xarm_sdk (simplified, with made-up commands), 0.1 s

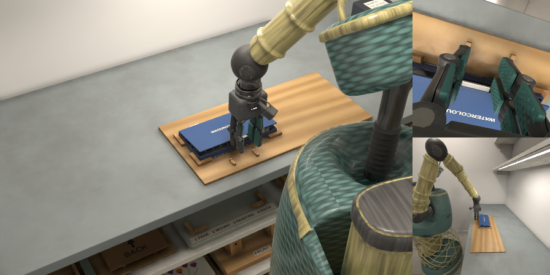R 500 94 823, 1 0 -100, -26 96 0, 40. Camera -638 466 1827, 75 -18 -64, -23 -97 -1
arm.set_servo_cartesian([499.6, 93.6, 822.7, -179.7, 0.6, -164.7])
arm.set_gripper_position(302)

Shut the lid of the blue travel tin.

arm.set_servo_cartesian([498.4, 94.0, 815.6, -179.7, 0.5, -164.6])
arm.set_gripper_position(274)
